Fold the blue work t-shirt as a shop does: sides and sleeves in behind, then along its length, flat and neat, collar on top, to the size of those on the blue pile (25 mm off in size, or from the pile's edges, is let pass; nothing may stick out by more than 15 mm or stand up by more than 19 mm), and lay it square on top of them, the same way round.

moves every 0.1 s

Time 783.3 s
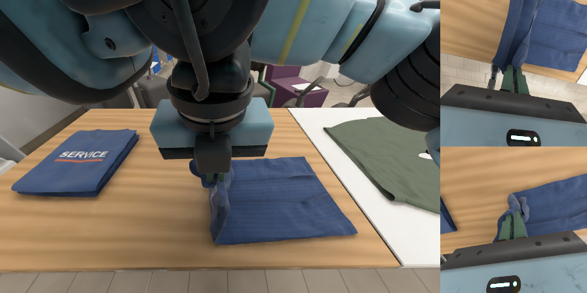C541 R498549340500599514600500504004e563511293 L500549288499599514600500504006e424507289 E500542

R518492501 L520491500
R518494500500500501500 L520493501e518492498
R519500500500500502500 L519500501
R520506501500500503500 L519507501
R519510502500501504500 L519510501
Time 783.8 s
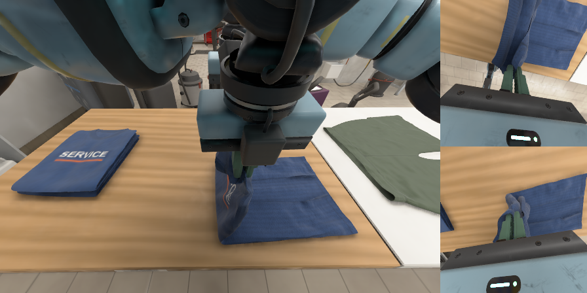C541 R508548341497599514600502505004e574510292 L511548288500599514600500504006e435504289 E500542

R518510501500501504500 L519510501
R518510500499500503500 L519510501
R518510501499500503500 L518510500499500499500
R517511501500500504500 L517511501
R516512501500500504500e522507496 L517512501
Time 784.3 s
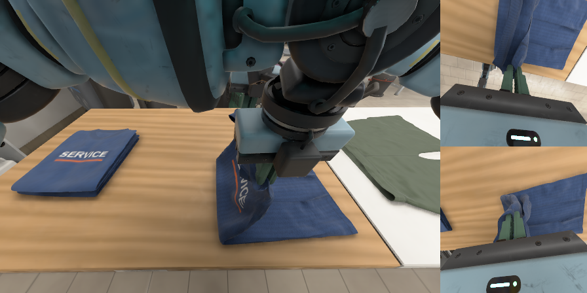C541 R518554341490599513600509504004e586515291 L521554288500599513600499504006e444507290 E500542

R515511501499500503500 L516512501
R514511500499500502500 L515511500499500500500
R513511500499500502500 L513510500
R512510501500500503500 L512509501
R511508501500500503500 L511508500
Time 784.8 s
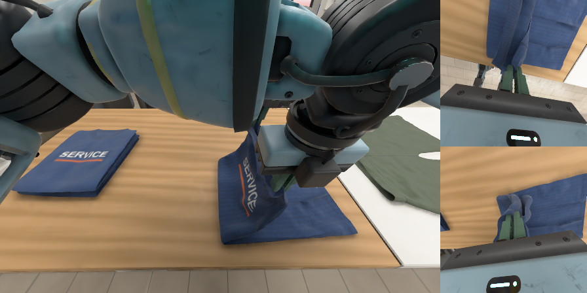C541 R526560341485598512599514504004e595520289 L528560289500599512600500504006e452510291 E500542

R509507500 L510507500
R505504500 L506504500
hold
hold
hold
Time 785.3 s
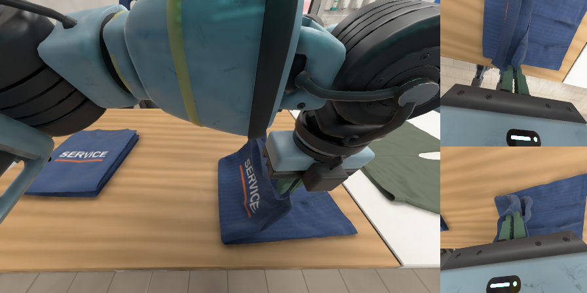C541 R528562341484598512599515504004e598521289 L531562289500599512600499504006e454511291 E500542

R500500501500500501500 L500500500
hold
hold
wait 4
R499500500 L499500500 B500499500
R498500500 L497500500 B500498500
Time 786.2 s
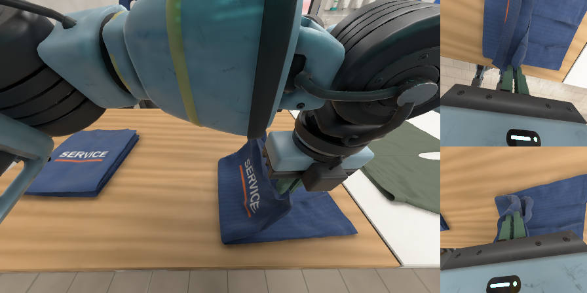C541 R528562342484598512599516504004e598522289 L531562289500599512600499504006e454511291 E500542

R497500500 L496500500 B500496500
R495500500 L496500499 B500495500
R494500500 L495500499 B500494500
R493500500 L493500500 B500493500
R492499500 L492500500 B500492500
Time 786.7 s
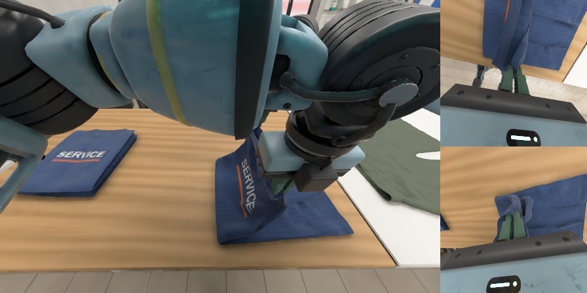C541 R525562342484598512599516504004e596521290 L528562289500599512600499504006e451511291 E500542

R491500500 L492500499 B500491500
R490500500 L491500499 B501490500
R489500500 L489500500e489497500 B501489500
R489500500e492497502 L488500500 B500488500
R488500499e491495502 L487500499 B500487501
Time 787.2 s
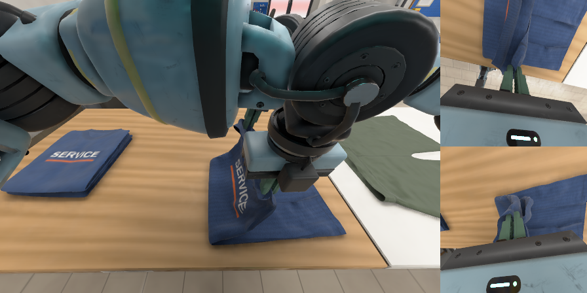C542 R520562341484598511599516504004e592521291 L523562289500599512600499504006e446510291 E500542

R487499499 L487499499 B500487501
R486500500 L486500500 B500486500
R485501500 L485500500 B500485500
R486500500 L485500499 B501485500
R485499500 L485500499 B501484500
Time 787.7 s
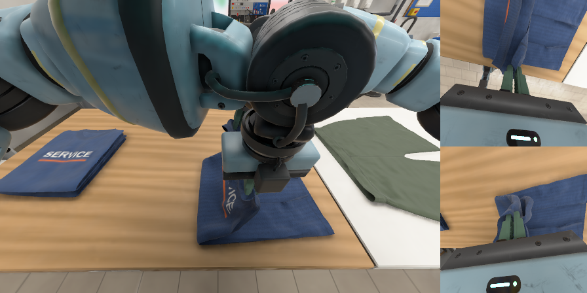C541 R512562341484598512599516504004e585520293 L515562288500599512600499504006e438511292 E500542

R484500500 L484500500 B500484500
R484500500 L484500500 B500483500
R484499500 L484500499 B500483500
R483500500 L484500499 B501483500
R483501500 L483500499 B501483500
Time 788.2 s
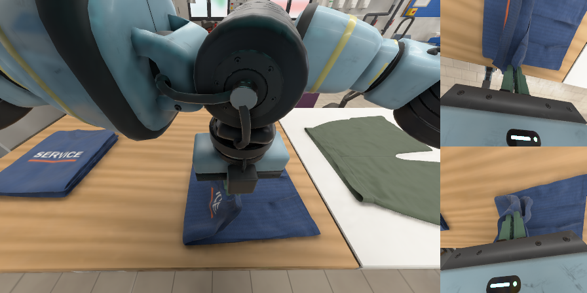C541 R503562341484598512599516504004e578520295 L506562288500599512600499504006e429512292 E500542

R483500500 L483500500 B500483501
R484499499 L484500500 B500483501
R484499499e485496500 L484499499e484499497 B500484500
R484500500 L484500499e484499496 B501484500
R484500500 L484500500e484500496 B501484500
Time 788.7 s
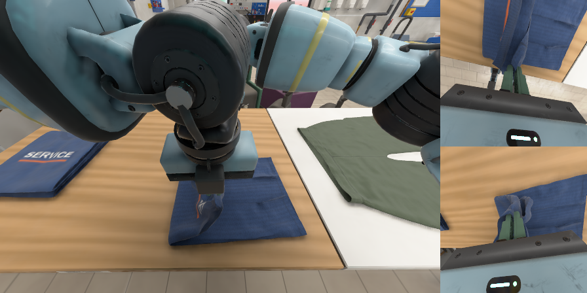C541 R494562341484598512599516504004e570519296 L497562288500599512600499504006e420512291 E500542

R485500500 L485500500 B500484500
R486500500 L486500499 B500485500
R486500500 L486500499 B500485500
R486500500 L486500500 B500486500
R487500500 L487500500 B500487500
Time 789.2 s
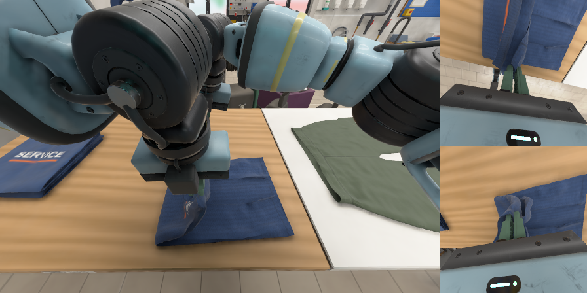C541 R486562340484598512599516504004e562519296 L489562288500599512600499504006e412513289 E500542

R488500500500501500500 L487500499 B501488500
R488500500 L488500499 B501489501
R490500501 L490500500 B500490501
R491500500 L491500500 B500490500
R492499499 L492500499 B500491500
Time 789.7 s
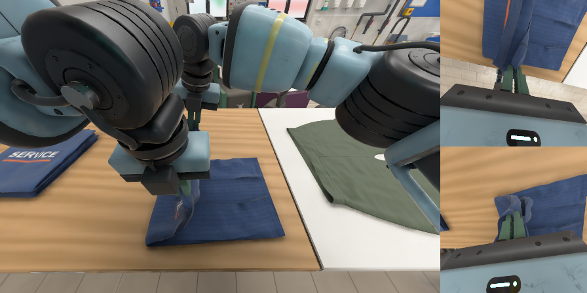C541 R481562340484598512599516503004e556519295 L483562288500599512600499504006e406514287 E500542

R493500500 L493500500 B500492500
R494500501 L494500500 B500494500
R495500500 L495500500 B500495500
R495500499 L496500500 B500496500
L497500500 B500497500
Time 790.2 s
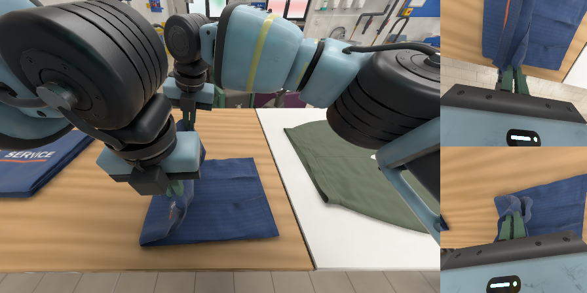C541 R477562340484598512599516503004e553520295 L480562288500599512600499504006e403515286 E500542

R499500500
R499500501
hold
hold
hold
hold
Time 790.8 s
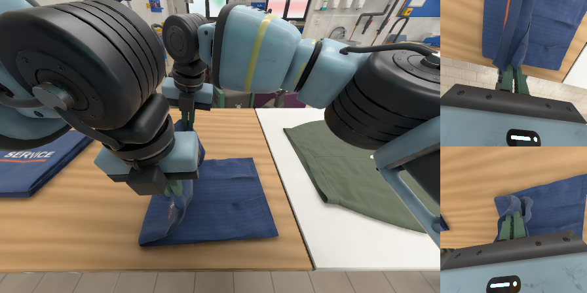C541 R477562340484598512599516503004e552520295 L480562288500599512600499504006e403515286 E500542

R500500500
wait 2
R502502501 L502502500
R504504501500500501500 L504504500
R506506501500500502500 L506507501499500501500
R508507501499500502500 L509508501
R509509501499500503500 L511508500499500502500
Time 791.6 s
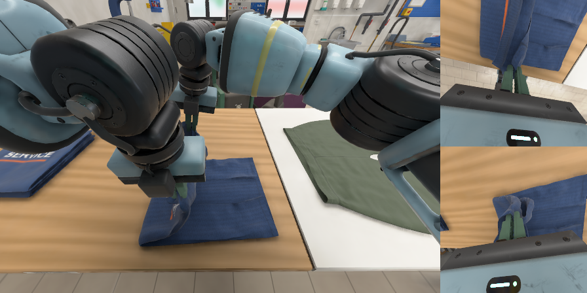C541 R479564341482598511598518503004e556521296 L482564288499599511600500504006e406516287 E500542

R510510501 L511509500499500502500
R511510501500500502500 L512510501499500503500
R512510501499500503500 L513511501499500503500
R513511501499500503500 L513512501499500503500
R513512501499499503500 L514512501499500504500
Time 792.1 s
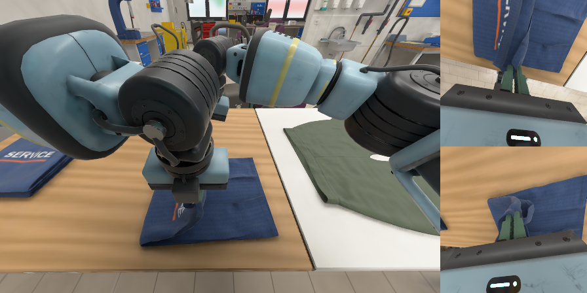C541 R486570341477597510597523503004e565526297 L489570288494599509600506504006e415518291 E500542

R513513501499499503500 L514512501499500504500
R514513501499500503500 L515513501499500504500
R514513501499500503500 L515513501499500504500
R514513501499500503500 L515513501499500504500
R515513501499500504500e518508499 L515513501499499503500e523502503
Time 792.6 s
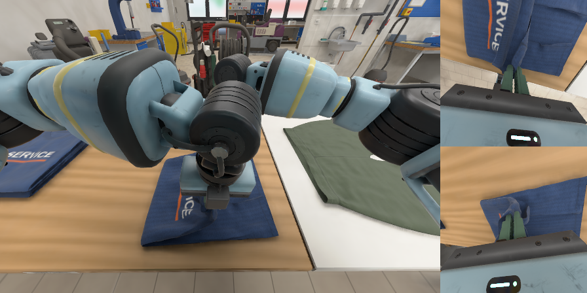C541 R493577342472596508596528504004e575531298 L497577289486599507599514504006e428520295 E500542

R515514501498500504500e517508499 L516514500499499504500
R515514501498499503500 L516514500499500504500
R515514502499499503500 L516514501498500504500
R514514502499500503500 L515514501498500504500
R513514501499500503500 L515514501499500504500
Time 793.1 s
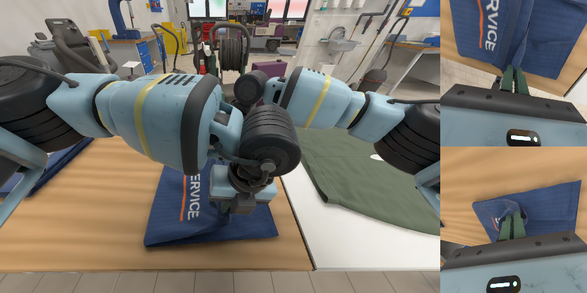C541 R501584342466594505594534504004e584537296 L505584290478598504598522504006e441523296 E500542

R514514501499500503500 L515514501499500503500
R514513501499499503500 L514514501499500503500
R513514501499499503500 L513514501499500504500
R512513501499500503500 L513513501499499504500
R511513501498500503500 L513512500498499503500
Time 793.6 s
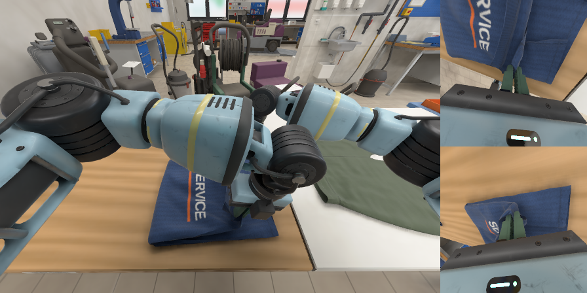C541 R508592343461592503592539504004e592543295 L513592290472596503596528504006e452527296 E500542

R511512501499500503500 L512512500499500503500
R510512501499500502500 L511512501499500502500
R510512501499500502500 L510512500499500502500
R508513501499499502500e506505497 L508513500499500502500
R508513501 L508513501499499502500
